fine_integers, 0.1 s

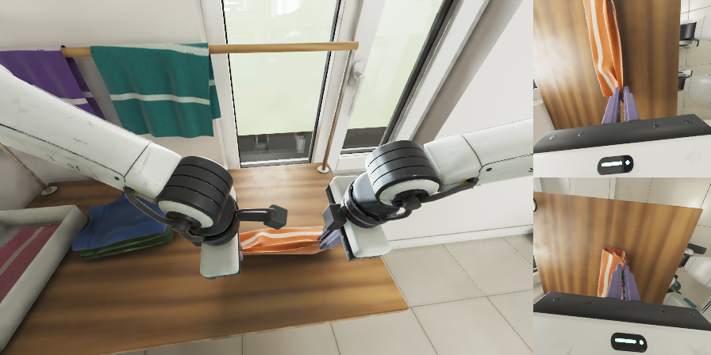R 389 -130 62, 23 10 -97, -96 -11 -24, 4. L 364 64 61, 24 -3 -97, -96 -12 -24, 8. Base. Head 0 42. Camera 153 0 466, 74 0 -67, 0 -100 0
38880,-12952,6223,-21841,19277,-1581,395,36434,6426,6124,-22336,19847,-3090,804,0,0,0,1,7336

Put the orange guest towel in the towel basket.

38974,-13041,6723,-21868,19289,-1728,0,36528,6525,6622,-22327,19796,-3141,525,4,1,-3,-22,7327
